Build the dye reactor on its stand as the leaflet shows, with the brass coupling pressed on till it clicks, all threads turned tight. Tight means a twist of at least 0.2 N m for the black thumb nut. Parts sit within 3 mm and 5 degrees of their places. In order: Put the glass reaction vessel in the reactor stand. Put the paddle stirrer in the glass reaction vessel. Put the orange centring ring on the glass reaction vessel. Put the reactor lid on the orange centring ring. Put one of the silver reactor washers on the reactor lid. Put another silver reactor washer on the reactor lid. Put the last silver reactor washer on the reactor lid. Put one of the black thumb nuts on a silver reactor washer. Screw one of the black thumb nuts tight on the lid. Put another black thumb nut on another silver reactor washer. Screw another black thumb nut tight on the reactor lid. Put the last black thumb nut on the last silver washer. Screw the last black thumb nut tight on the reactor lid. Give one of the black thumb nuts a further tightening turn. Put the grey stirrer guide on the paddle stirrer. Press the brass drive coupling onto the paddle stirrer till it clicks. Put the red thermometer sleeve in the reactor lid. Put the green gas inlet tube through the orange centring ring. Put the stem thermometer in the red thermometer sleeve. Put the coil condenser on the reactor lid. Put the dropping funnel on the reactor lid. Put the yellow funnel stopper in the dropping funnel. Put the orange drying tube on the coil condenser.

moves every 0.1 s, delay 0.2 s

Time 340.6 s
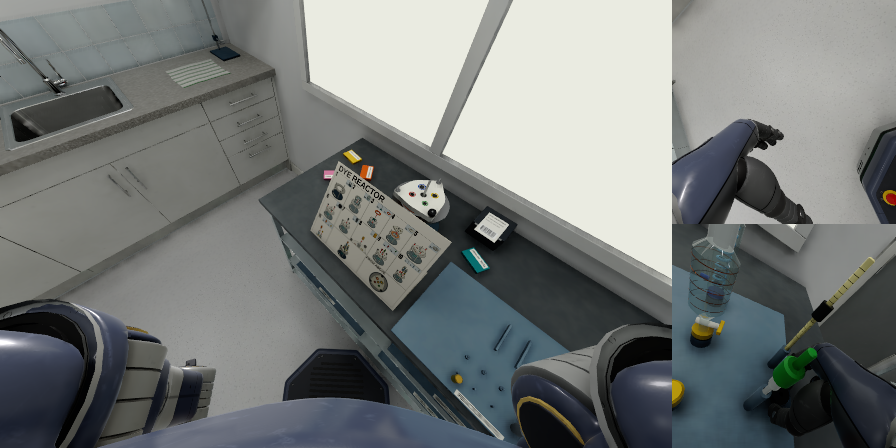C555 R651688206505599512592491537023t515527624i524565625m507566625r490541565l479539560e552622201 L379746237542581460571443459096t515512623i521394624m504394625r487393622l472396602e426633246

Rt501504499i499498499m500498499
Rt501511497i499496498m499496498r500500498l500500498
Rt502518495i498494498m499494497r500500497
Rt501518495i499493498m499493497l501500497
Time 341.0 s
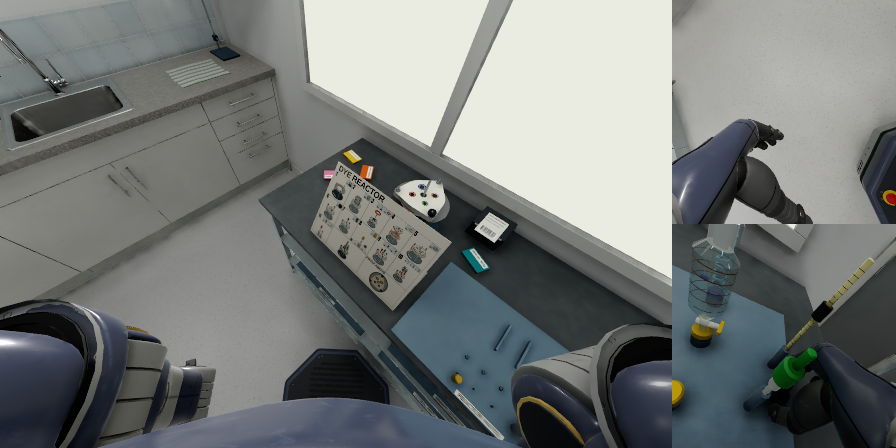C555 R651688206505599512592491537020t515528624i524563625m506564625r490541565l479539559e552622200 L379746237542581460571443459096t515512623i521394624m504394625r487393622l472396602e426633246

R500498500i499491498m500492497r500500497
R500491500r500500497l501500497
R500484499
R499483499r499500497l500500498
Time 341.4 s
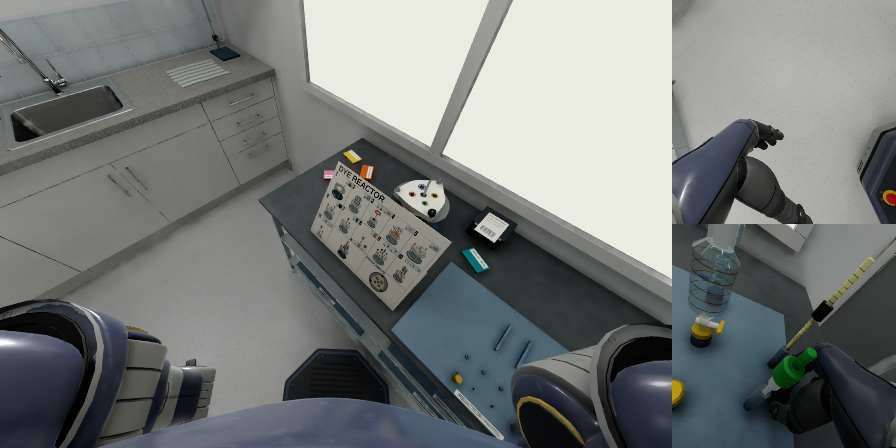C555 R651688206505599512592491537018t516530624i524563625m506564625r491541562l480539556e552622200 L379746237542581460571443459096t515512623i521394624m504394625r487393622l472396602e426633246

R499486500l500500498
R500492500r500501497l500500498
hold
R500499500r500501498l500501499
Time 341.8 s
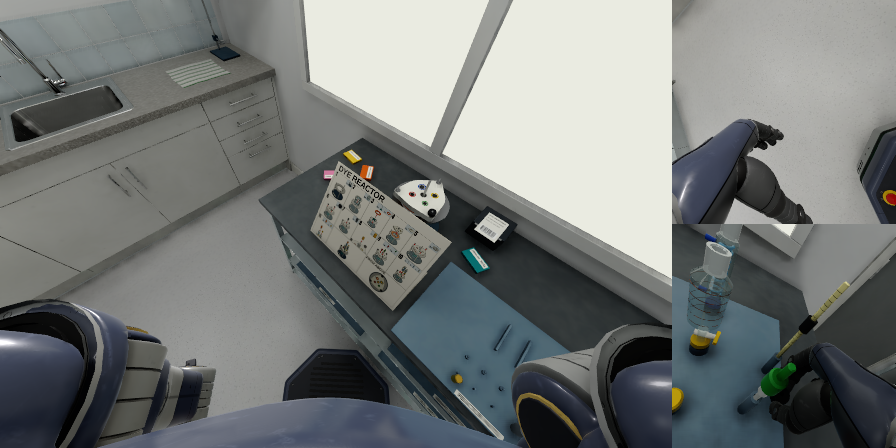C555 R651681206505599511592491537018t515530624i524562626m506564625r490540559l479539554e550621199 L379746237542581460571443459096t515512623i521394624m504394625r487393622l472396602e427633246

hold
hold
Ri498492497r499501499l500501499e501505507
R501500500e502508513
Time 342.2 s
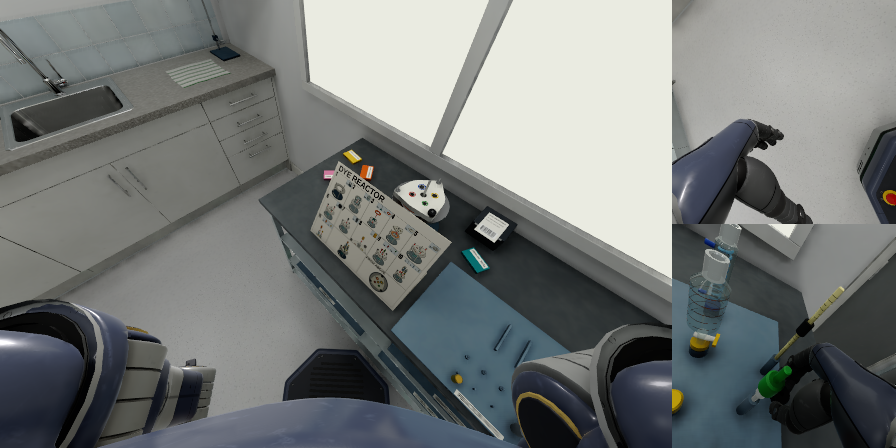C555 R651681206505599512592491537018t515530624i524562626m506564625r490541557l479540552e550621199 L379746237542581460571443459096t515512623i521394624m504394625r487393622l472396602e426633246

Re502508513
R496497497
R489491491
R482483483e485501502
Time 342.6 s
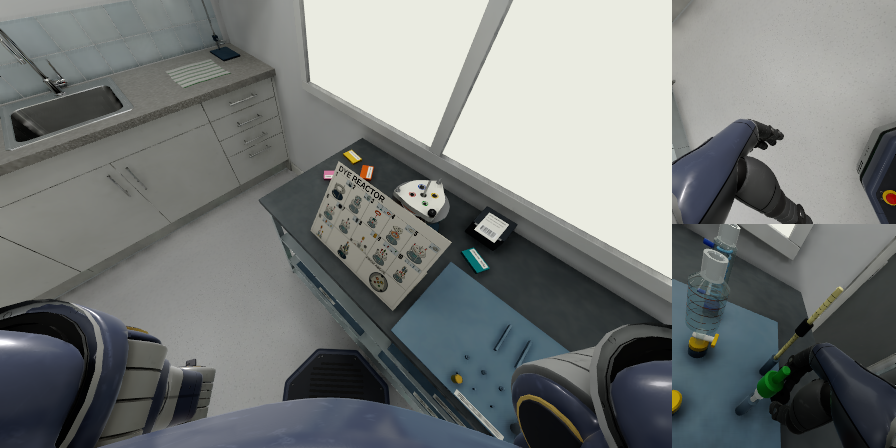C555 R650680205505599512592491537018t515530624i524562625m506564625r490542556l478541551e550624203 L379746237542581460571443459096t515512623i521394624m504394625r487393622l472396602e426633246

R475477478
R471471483
R469467494
R469466511
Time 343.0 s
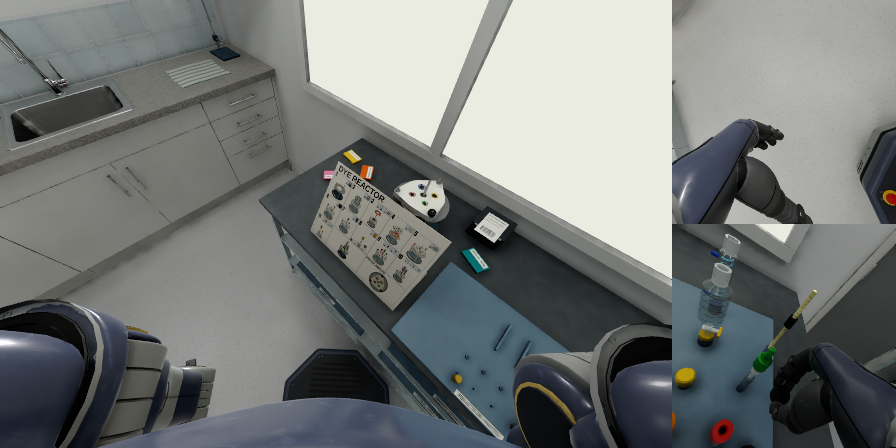C555 R640671198506599511592491537018t515530624i524562625m506564625r490542556l478541551e542624204 L379746237542581460571443459096t515512623i521394624m504394625r487393622l472396602e426633246

R471466526
R473468536
R474471540e486511536
R473475542e487510539
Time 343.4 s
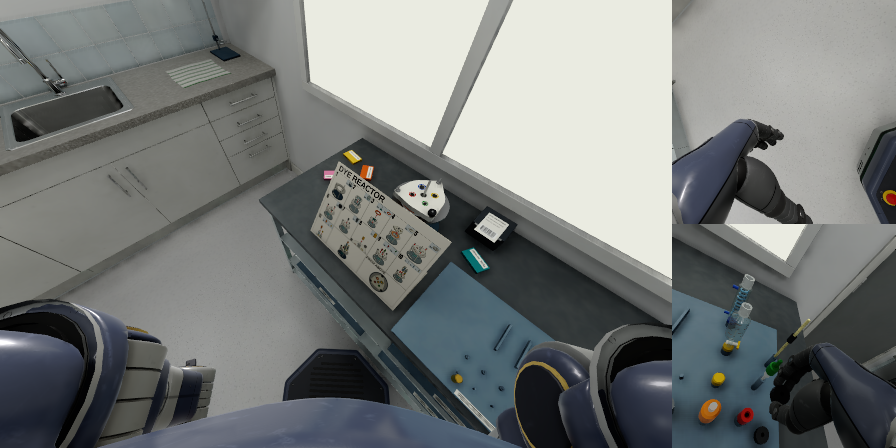C555 R626655209506599511592491537018t515530624i524562625m506564625r490542556l478541551e532627214 L379746237542581460571443459096t515512623i521394624m504394625r487393622l472396602e427633246

R474478544e481504531
R475481545e472495514
R474483547500499501500e467489504
R477483549500497501500e472488498
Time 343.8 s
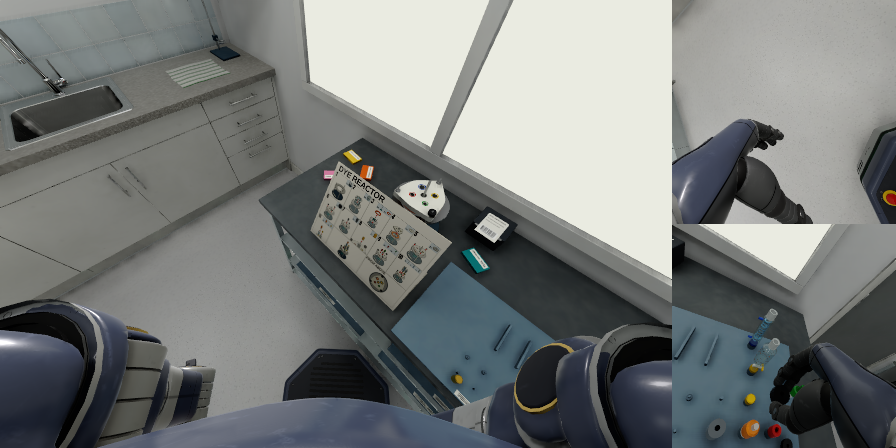C555 R615645227506599510593491537018t515530624i524562625m506564625r490542556l478541551e523629226 L379746237542581460571443459096t515512623i521394624m504394625r487393622l472396602e426633246

R482483551500495501500
R490483552500492501500
R496484553499490501500
R503484553499487500500
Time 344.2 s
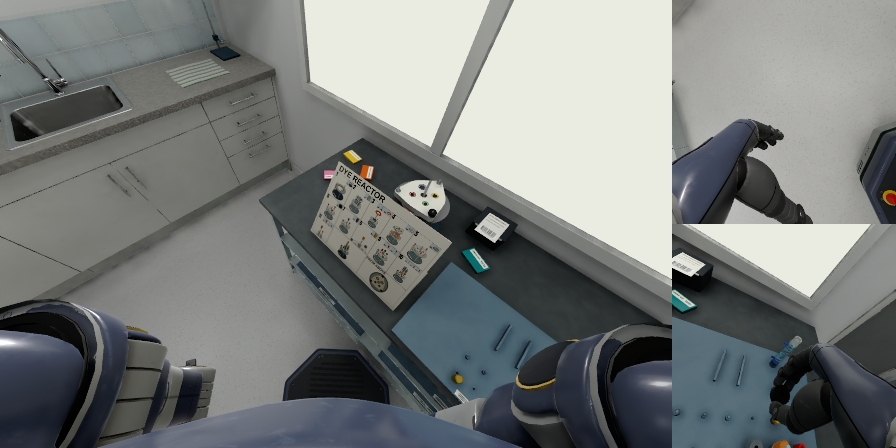C555 R608638247504599510590492543018t515530624i524562625m506564625r490542556l478541551e516625224 L379746237542581460571443459096t515512623i521394624m504394625r487393622l472396602e427633246

R509484552498485500500t500516495r500501500l500501500
R512485552497483501500
R514485552497483501500
R514484552497483500500
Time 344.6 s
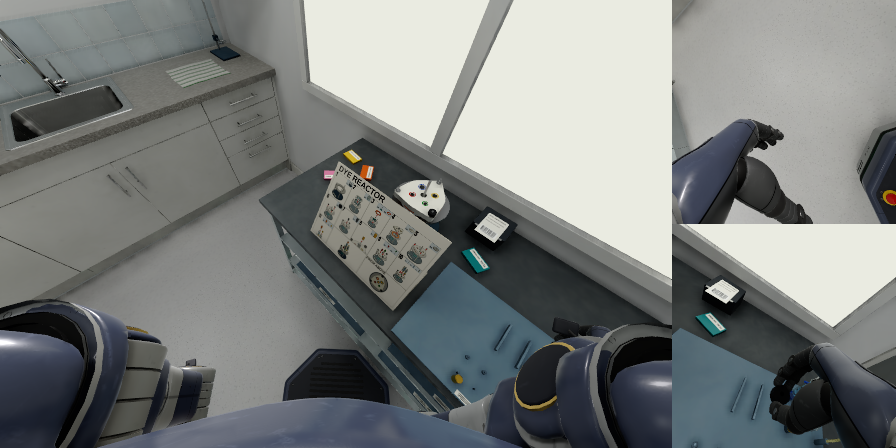C555 R611631270502600507578494562018t515530624i524562625m506564625r490543556l478542551e537633234 L379746237542581460571443459096t515512623i521394624m504394625r487393622l472396602e427633246

R514484552497482500500
R513484548498483500500
R512485544498485500500
R510488534498488500500
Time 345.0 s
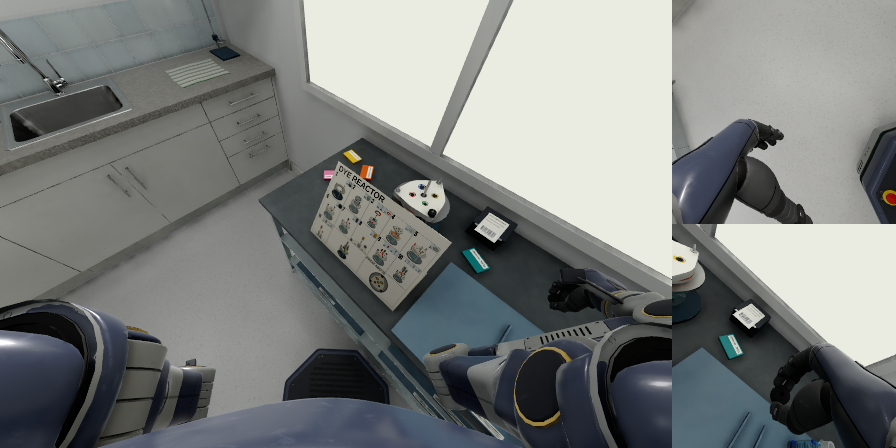C555 R617624294500600502557498582018t514530624i524562625m506564625r490543556l478542551e556633258 L379746237542581460571443459096t515512623i521394624m504394625r487393622l472396602e426633245

R507492523499492500500
R504496512500496500500
R501498503
R500499499501500499500
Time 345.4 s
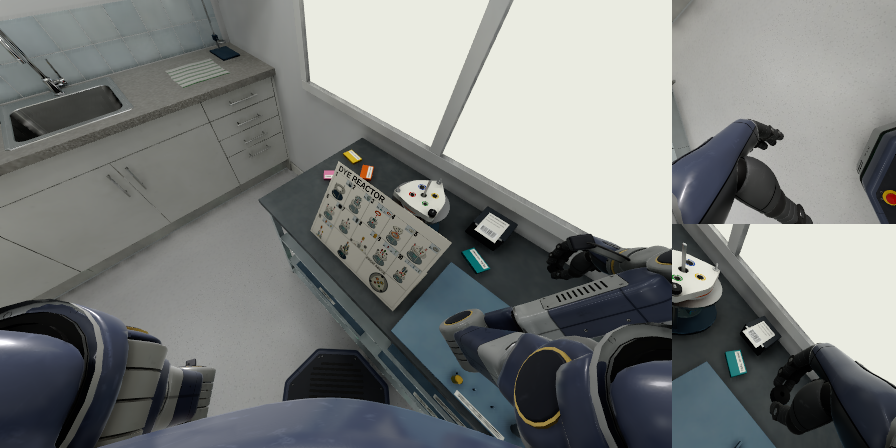C555 R620621303500600499548501588018t514530624i524562625m506564625r490543556l478542551e564628268 L379746237542581460571443459096t515512623i521394624m504394625r487393622l472396602e426633245

hold
hold
B503503500
B511510500
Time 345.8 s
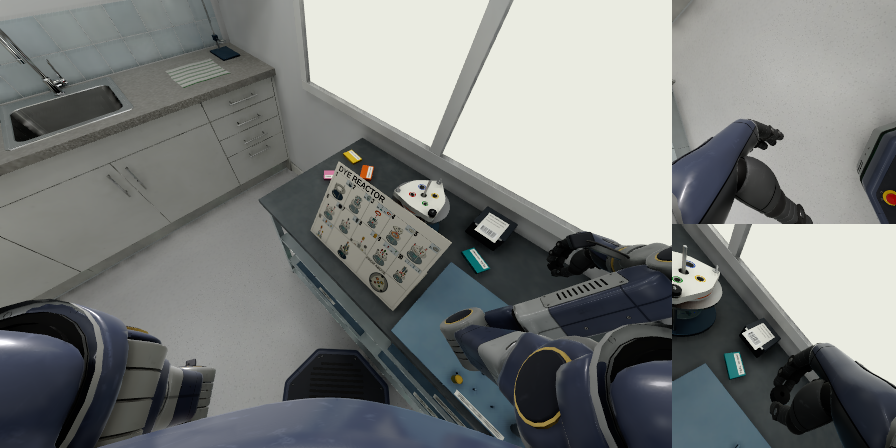C555 R620621304500600500548500588018t514530624i524562625m506564625r490543556l478542551e564629268 L379746237542581460571443459096t515512623i521394624m504394625r487393622l472396602e426633246

B521520499
B531529499
B539535499
B543539499
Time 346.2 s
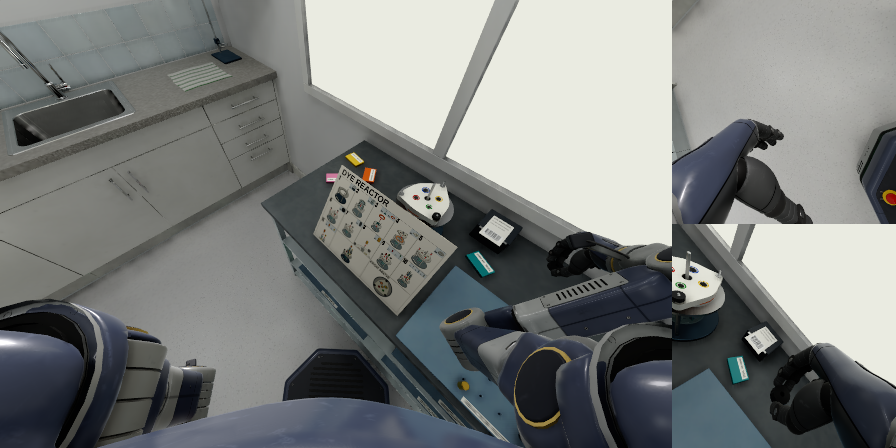C555 R619621304500600501548499588018t514530624i524562625m506564625r490543556l478542551e562629270 L378746238542582460571443459096t515512623i521394624m504394625r487393622l472396602e424633247

B543540498
B541539498
B536534499
B529527499
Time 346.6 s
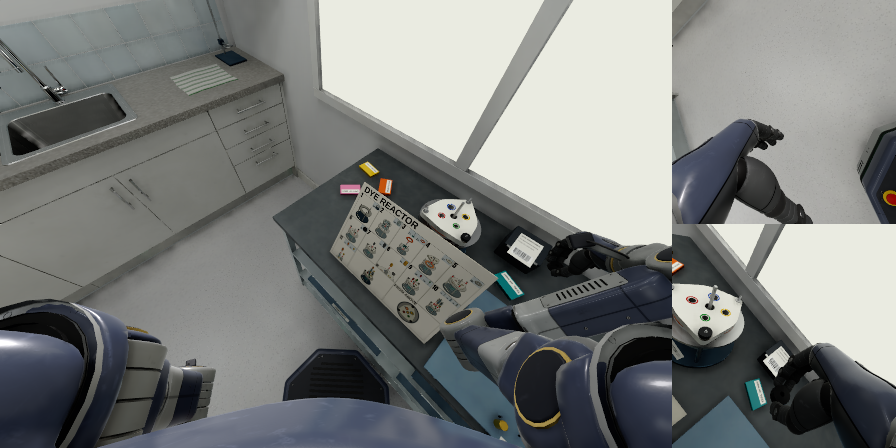C556 R620621303501600500548500588018t514530624i524562625m506564625r490543556l478542551e564629267 L379746236542581459571443459096t515512623i521394624m504394625r487393622l472396602e427633245

B520518499
B509508500
hold
hold
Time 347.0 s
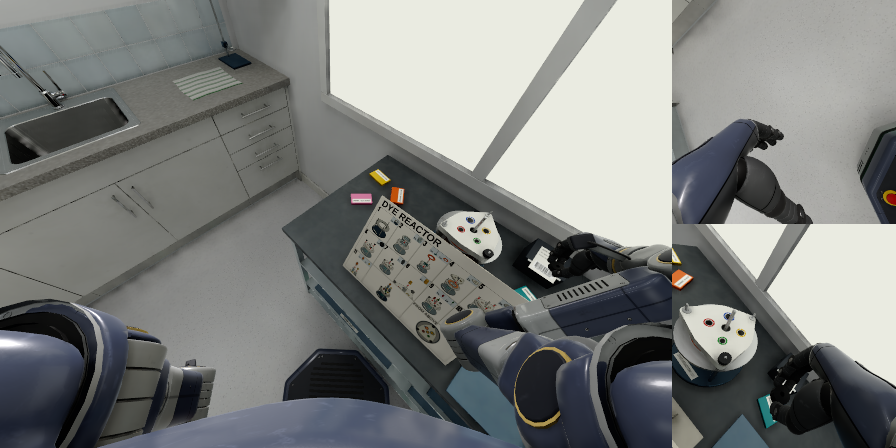C556 R621621302501600500548500588018t514530624i524562625m506564625r490543556l478542551e565629266 L380747235542581459571442459096t515512623i521394624m504394625r487393622l472396602e428633244

hold
hold
hold
hold
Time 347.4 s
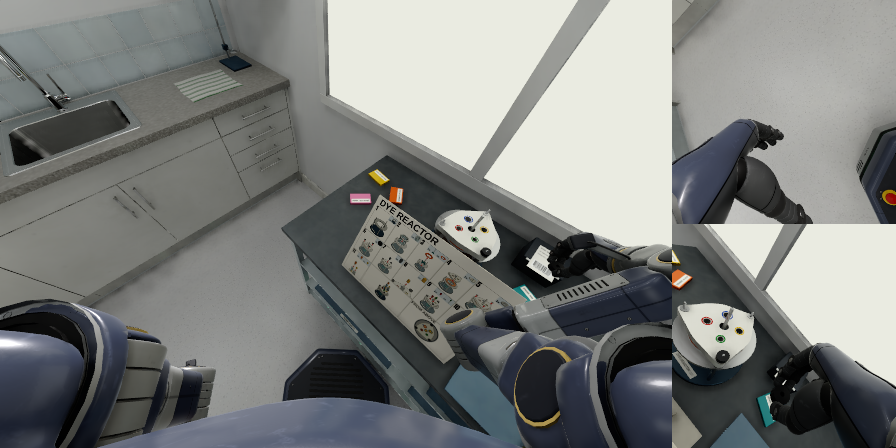C555 R620621304500600500548500588018t514530624i524562625m506564625r490543556l478542551e563629268 L379746237542581460571443459096t515512623i521394624m504394625r487393622l472396602e426633246

hold
Rt502516495m500491496
hold
R500500499
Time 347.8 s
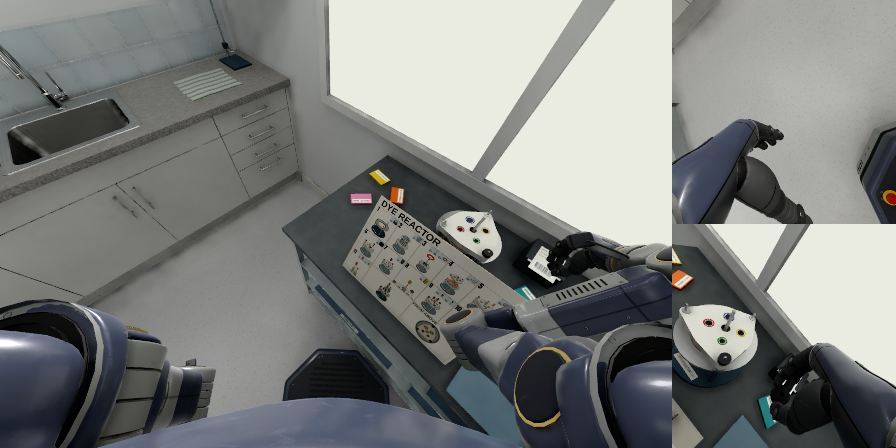C555 R620621304501600500548500588018t514530624i524562625m506564625r490543556l478542551e564629268 L379746237542581460571443459096t515512623i521394624m504394625r487393622l472396602e426633245

R500501505500497500500
R500503512501493500500
R501505520501489501500
R501508526501485501500
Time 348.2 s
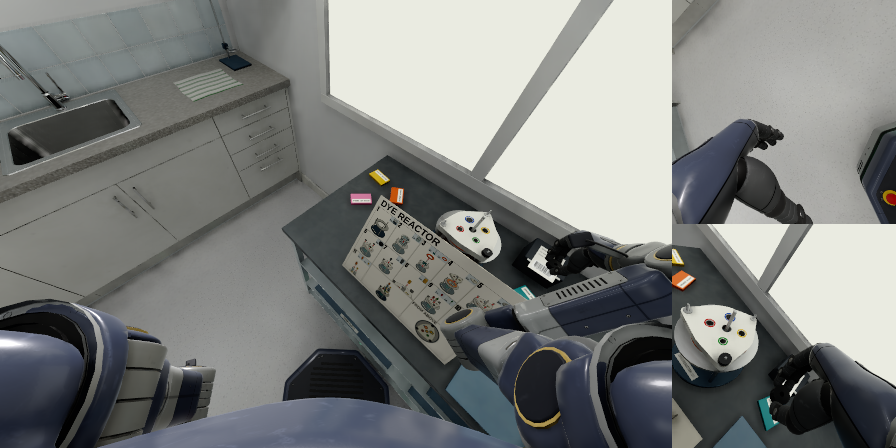C555 R620622306500600501544499590018t515529624i524562625m506563625r490543556l478542551e564628269 L379746237542581460571443459096t515512623i521394624m504394625r487393622l472396602e426633245

R501509530502483501500
R501509532502482501500
R502509534502481500500
R501509533502481501500
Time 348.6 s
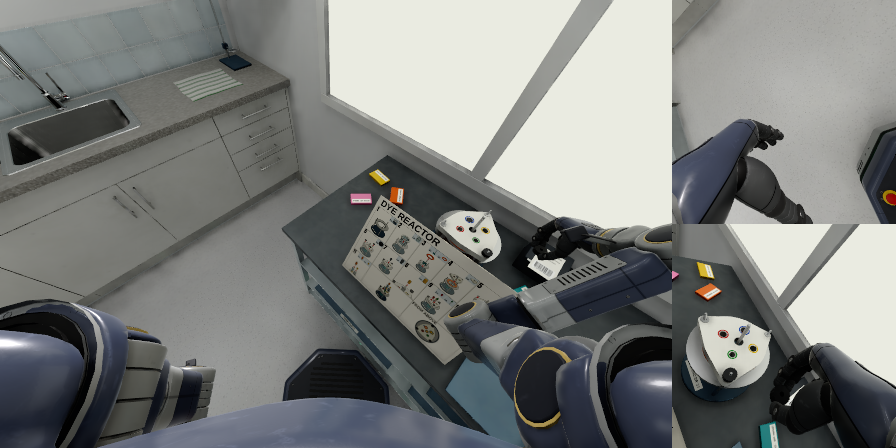C555 R620626320498600502520498598018t515529624i524562625m506563625r490543556l478542551e567626273 L379746237542581460571443459096t515512623i521394624m504394625r487393622l472396602e426633245

R501509533502482501500
R501509533502482501500
R501509533502481501500
R501509533502481501500
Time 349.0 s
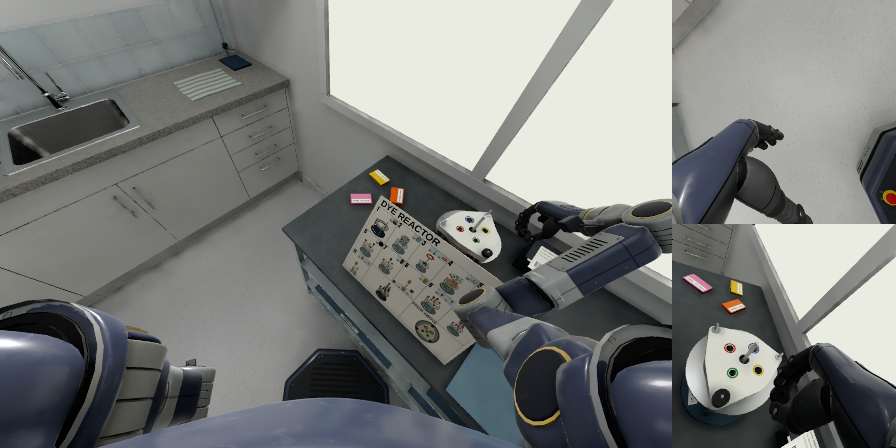C555 R621630335496600503492497600018t515529624i524562625m506563625r490543556l478542551e572621278 L379746237542581460571443459096t515512623i521394624m504394625r487393622l472396602e426633245

R502509534502482501500
R502509534502482502500
R501509534501481502500
R501509533501481501500
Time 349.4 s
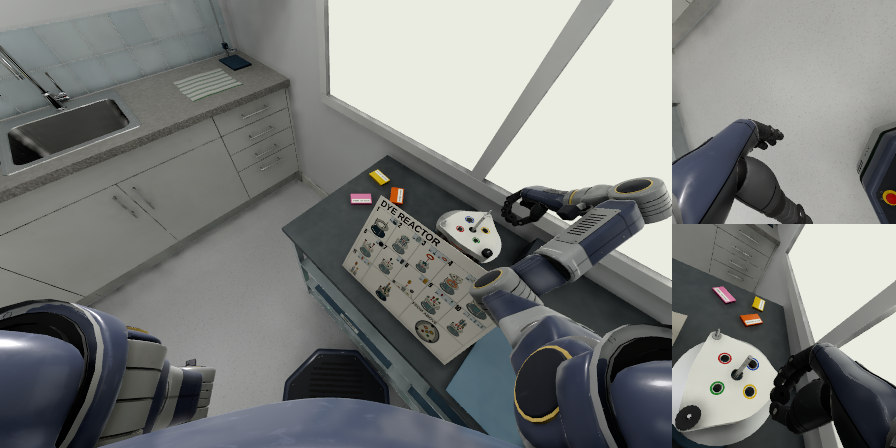C555 R621635350492600503464494593018t515529624i524562625m506563625r490543556l478542551e580612286 L379746237542581460571443459096t515512623i521394624m504394625r487393622l472396602e426633245

R501511527502483501500
R501514520502485501500
R501514511501488500500
R500511503501492500500
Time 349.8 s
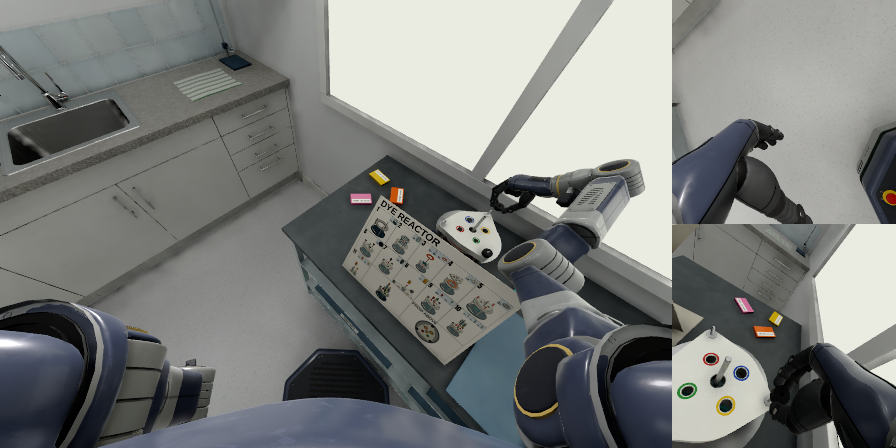C556 R622640362489599502440492580018t515529624i524562625m506563625r490543556l478542551e590597292 L379746236542581460571443459096t515512623i521394624m504394625r487393622l472396602e426633245

R499506499501496500500
hold
R499499499
hold
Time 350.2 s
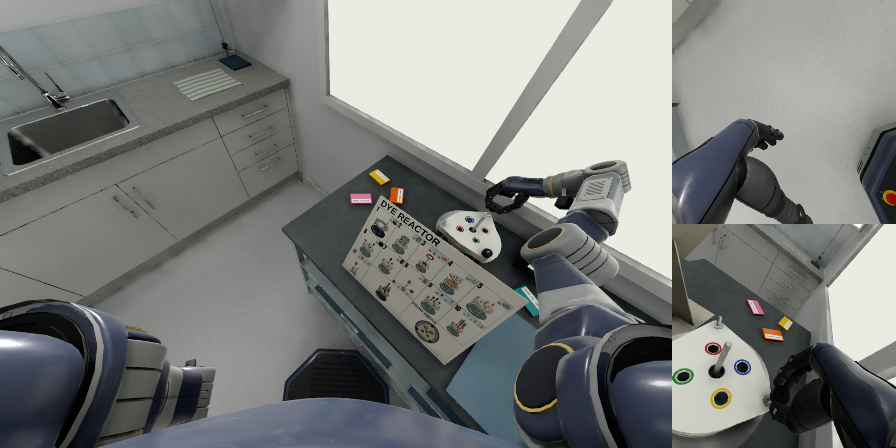C555 R622644364489599502434491575018t515529624i524562625m506563625r490543556l478542551e593591293 L378746236542581460571443459096t515512623i521394624m504394625r487393622l472396602e426633245

hold
hold
hold
R499499497
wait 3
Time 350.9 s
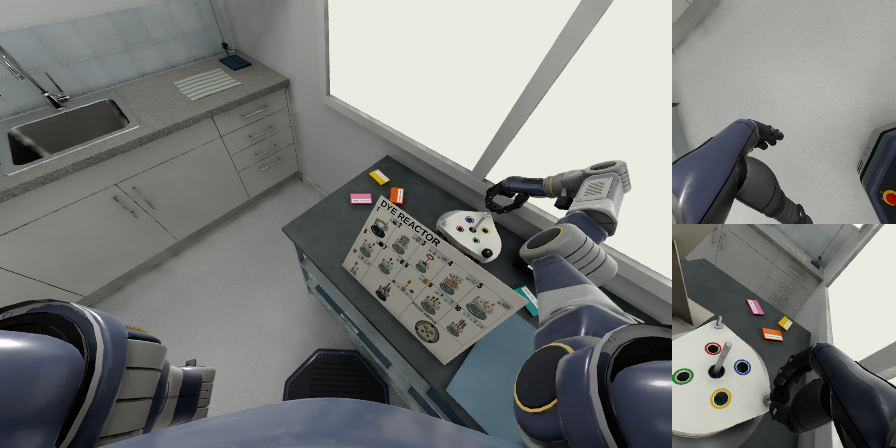C556 R622644363489599502434491575018t515529624i524562625m506563625r490543556l478542551e593592293 L379746236542581460571443459096t515512623i521394624m504394625r487393622l472396602e426633245

R499499500
R498500500499500500500
hold
R500501499t500517495m500492497
R500501499
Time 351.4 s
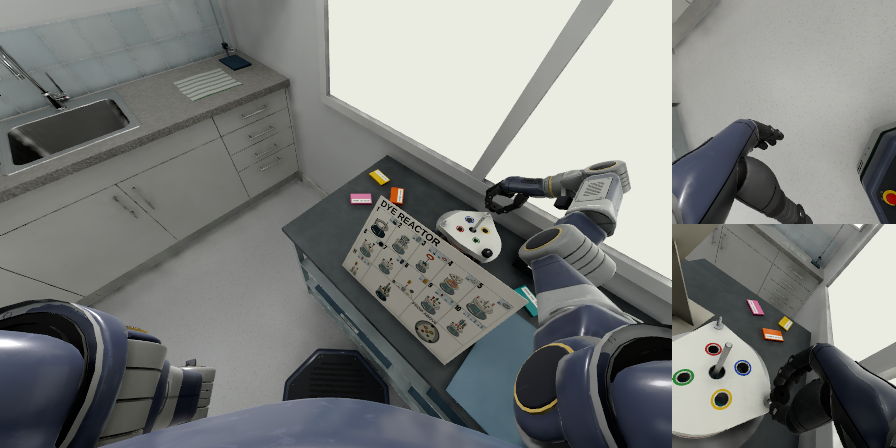C556 R621644363489599501434492575018t515529624i524562625m506563625r490543556l478542551e593591293 L379746236542581460571443459096t515512623i521394624m504394625r487393622l472396602e426633245

hold
R498499499
hold
hold
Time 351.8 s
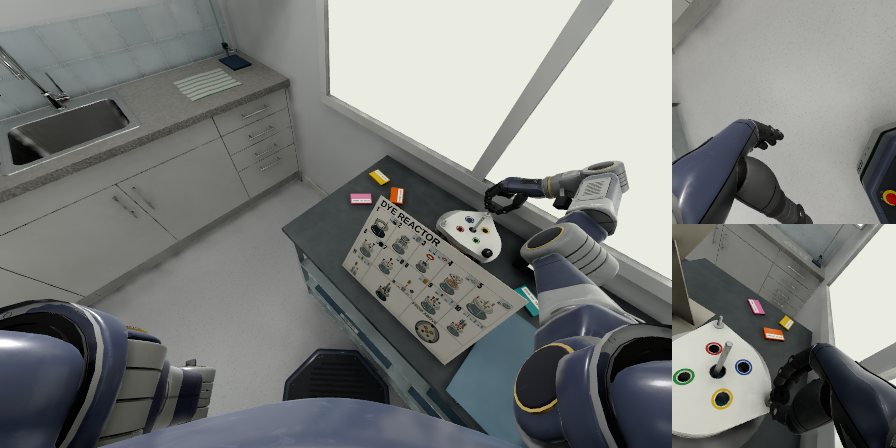C556 R621644363489599501434492575018t514529624i524562625m507563625r490543556l478542551e593591293 L378746236542581460571443459096t515512623i521394624m504394625r487393622l472396602e426633245

R499500498
R500500497
hold
hold
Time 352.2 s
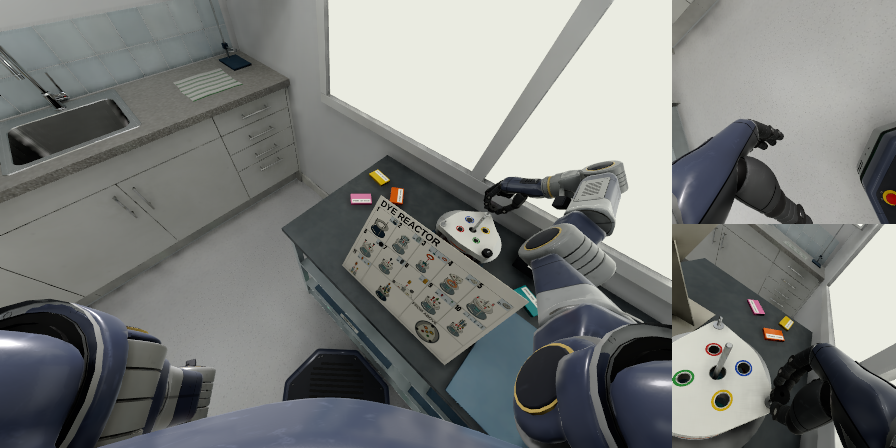C556 R621645363489599501434492575018t514529624i524562625m507563625r490543556l478542551e593592293 L379746236542581460571443459096t515512623i521394624m504394625r487393622l472396602e426633245

R500499499t502517495i499493498
R500500500
hold
hold
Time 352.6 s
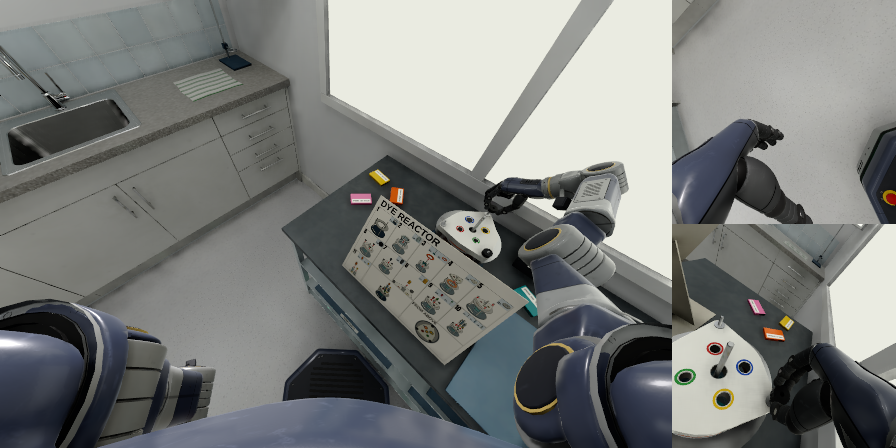C556 R621645363489599501434492575018t515529624i524562625m507563625r490543556l478542551e593591293 L379746236542581460571443459096t515512623i521394624m504394625r487393622l472396602e426633245

hold
R499500499
R499501499
R499501498
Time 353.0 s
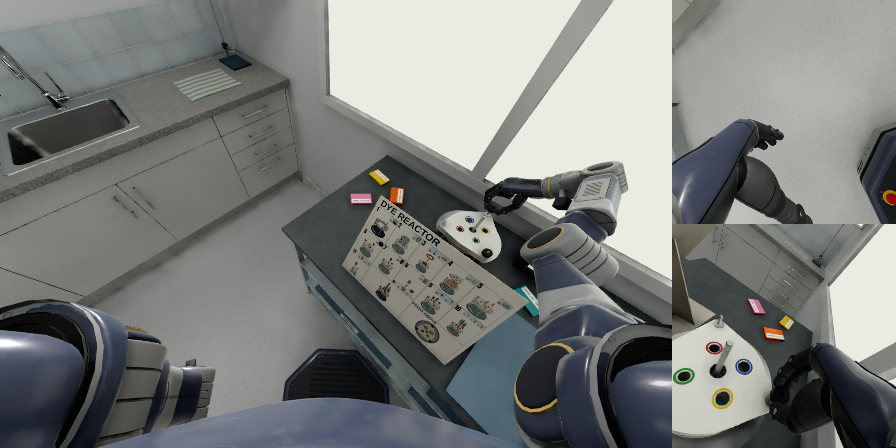C556 R622645363489599501434492575018t515529624i524562625m507563625r490543556l478542551e593591293 L379746236542581460571443459096t515512623i521394624m504394625r487393622l472396602e426633245

hold
hold
R499500499500503500500
R499502499500505500500
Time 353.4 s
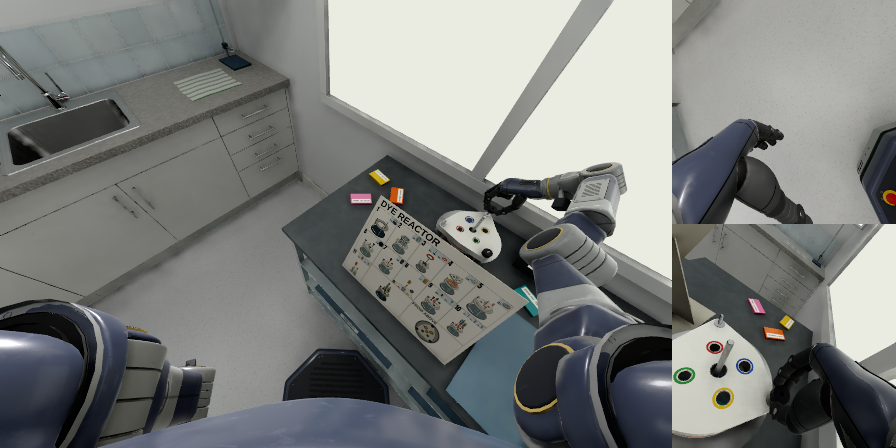C556 R621645363489599501434492575018t515530624i524562625m507563625r490543556l478542551e593591293 L379746236542581460571443459096t515512623i521394624m504394625r487393622l472396602e426633245

R499502499500506500500
R499502499500507500500
R499502498500507500500
R499502498500506500500
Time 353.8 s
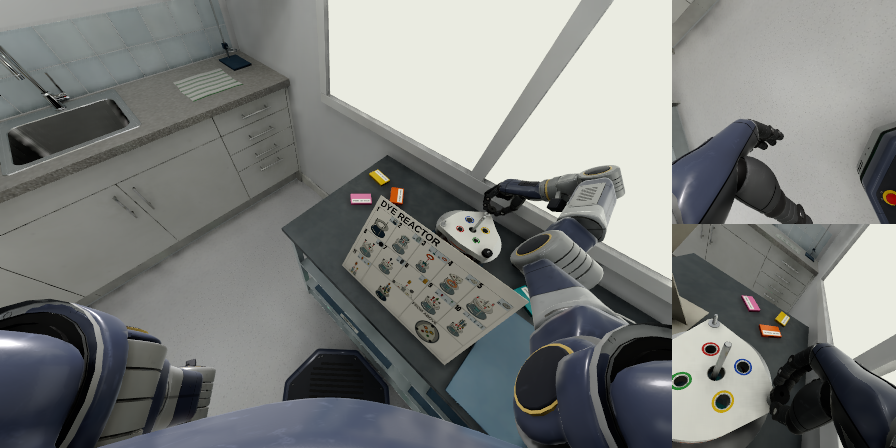C556 R621647363489599502443492582018t515529624i524562625m507563625r490543556l478542551e590597292 L379746236542581460571443459096t515512623i521394624m504394625r487393622l472396602e426633245

R499503498500505500500
R500504499500503500500
R500503499
hold
